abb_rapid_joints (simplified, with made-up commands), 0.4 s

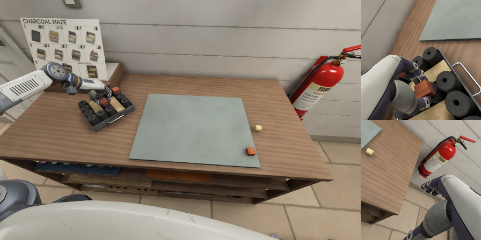R joints -28 60 64 120 77 -93 3, 360 -516 262, 0 0 -100, 100 0 0, 96, tips 15 -12 123, 21 106 124, 4 106 125, -13 107 122, -28 104 102. L joints 59 76 -69 76 112 -51 -48, 551 498 92, 0 0 -100, -81 59 0, 25, tips 15 -25 124, 24 -65 125, 7 -65 125, -10 -43 55, -22 -42 50. Torso joints 666. Base. Head 12 52. Camera 124 16 600, 60 13 -79, 21 -98 0
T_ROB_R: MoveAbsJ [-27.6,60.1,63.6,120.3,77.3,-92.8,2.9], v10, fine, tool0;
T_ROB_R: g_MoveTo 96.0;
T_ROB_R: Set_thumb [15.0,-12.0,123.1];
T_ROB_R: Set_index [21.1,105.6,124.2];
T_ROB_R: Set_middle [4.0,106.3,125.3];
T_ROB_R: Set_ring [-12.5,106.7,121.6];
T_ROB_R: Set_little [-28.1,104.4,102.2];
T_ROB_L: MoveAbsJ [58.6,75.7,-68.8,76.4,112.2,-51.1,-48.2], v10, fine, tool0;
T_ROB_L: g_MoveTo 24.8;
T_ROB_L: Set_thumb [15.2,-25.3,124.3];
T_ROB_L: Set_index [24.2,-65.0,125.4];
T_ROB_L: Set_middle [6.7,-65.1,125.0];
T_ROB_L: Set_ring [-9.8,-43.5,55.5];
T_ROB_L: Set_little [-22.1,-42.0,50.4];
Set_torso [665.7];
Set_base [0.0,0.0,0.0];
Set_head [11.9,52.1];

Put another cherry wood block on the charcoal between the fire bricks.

T_ROB_L: MoveAbsJ [58.6,75.7,-68.8,76.3,112.2,-51.3,-48.3], v10, fine, tool0;
T_ROB_L: g_MoveTo 23.4;
T_ROB_L: Set_thumb [14.7,-24.1,124.4];
T_ROB_L: Set_index [24.2,-65.4,125.4];
T_ROB_L: Set_middle [6.8,-65.6,125.1];
T_ROB_L: Set_ring [-9.9,-43.7,55.4];
T_ROB_L: Set_little [-21.7,-42.0,50.4];
Set_base [0.0,0.1,0.0];
